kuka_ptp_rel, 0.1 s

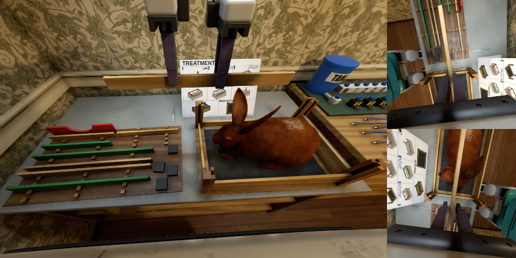R joints 126 19 -105 77 123 -96 -35, 480 -93 1152, 0 0 -100, -100 0 0, 26. L joints 119 10 -93 69 116 -102 -29, 479 32 1162, 0 1 -100, 100 0 0, 9. Torso joints 376. Base. Head -3 50. Camera 147 -4 1341, 64 -3 -76, -5 -100 0

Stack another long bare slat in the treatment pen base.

R: PTP_REL {A1 -0.07, A2 0.44, A3 0.16, A4 0.30, A5 0.05, A6 0.26, A7 -0.02}
R: GRIP(0.1)
L: GRIP(0.1)
